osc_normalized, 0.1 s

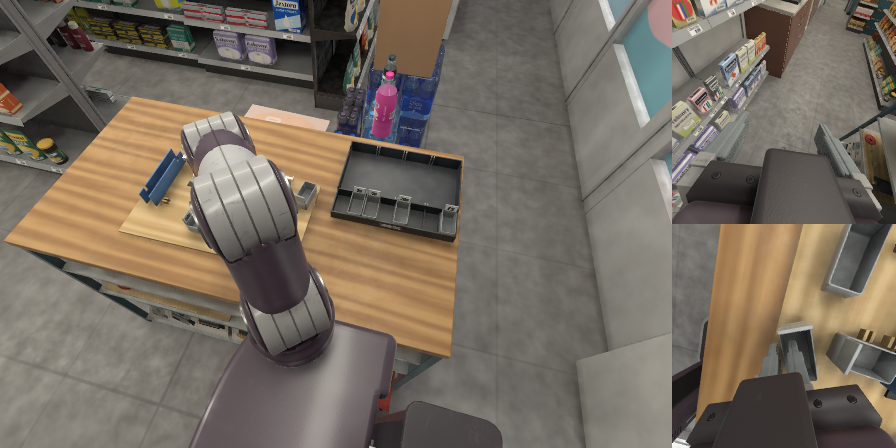R 331 -412 902, 22 12 -97, 44 -90 -1, 14. L 337 411 1183, 85 18 -50, 21 -98 0, 94. Base. Head -75 58. Camera -41 -67 1713, 13 -51 -85, -97 -26 0

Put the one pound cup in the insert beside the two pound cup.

[0.003, -0.002, -0.005, 0.000, 0.000, 0.000, 1.00, 0.000, 0.000, 0.000, 0.000, 0.000, 0.000, -1.00, 0.000, 0.000, 0.000, 0.000, 0.000]
